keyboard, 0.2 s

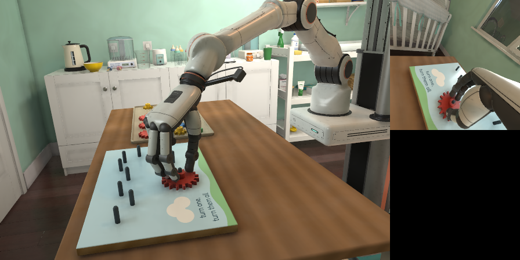R -49 299 622, 3 100 -7, -72 -3 -70, 32, tips 21 39 176, 33 92 178, 9 92 178, -14 58 85, -31 56 78. Base. Camera 348, -2 31 95, 100 5 0

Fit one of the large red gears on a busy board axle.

> r5 z3 thumb 0 -1 0 ring 0 2 5
